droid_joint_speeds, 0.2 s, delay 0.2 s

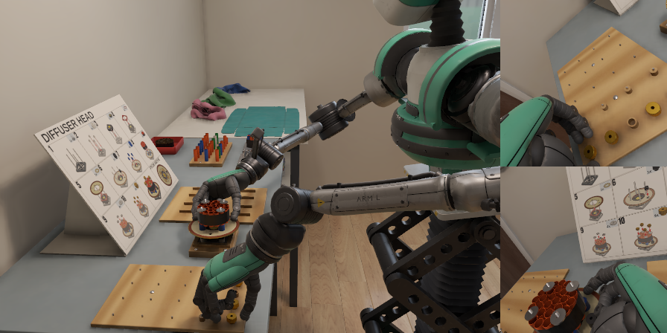R joints 54 34 -70 102 24 -27 102, 526 92 878, 2 86 -50, 100 -2 2, 47, tips 18 5 125, 15 89 125, 6 44 74, -10 40 66, -21 39 59. L joints 40 92 -52 120 56 -41 43, 459 368 848, 0 0 -100, -100 2 0, 28, tips 15 -25 124, 23 -68 125, 6 -69 125, -10 -40 66, -21 -39 60. Torso joints 233. Base. Camera 375 927 1296, 8 -94 -34, -100 -8 -2

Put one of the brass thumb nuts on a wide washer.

[0.00, 0.00, 0.00, 0.00, 0.00, 0.00, 0.00, 0.52, 0.000, 0.000, 0.000, 0.000, 0.000, 0.000, 0.000, 0.000, 0.000, 0.000, 0.000, 0.000, 0.000, 0.000, 0.000, 0.00, 0.00, 0.00, 0.00, 0.00, 0.00, 0.00, 0.83, 0.000, 0.001, 0.000, 0.000, 0.006, 0.003, 0.000, 0.005, 0.003, -0.005, 0.000, -0.001, 0.000, 0.000, 0.000, 0.000, 0.000, 0.000, 0.00]
